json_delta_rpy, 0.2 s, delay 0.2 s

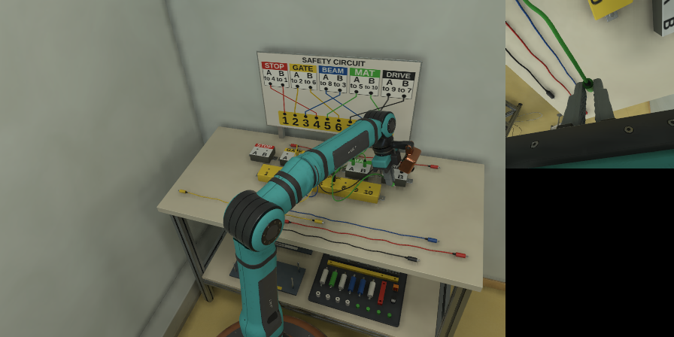R 604 -276 170, -5 -25 -97, 98 -19 0, 12. Base. Camera -440 -353 1150, 66 38 -66, 39 -91 -14

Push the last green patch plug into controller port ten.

{"arm": {"position": {"x": 21.3, "y": 19.7, "z": -10.0}, "rotation": {"roll": 14.0, "pitch": -4.6, "yaw": -4.0}, "grip": 0.00}}
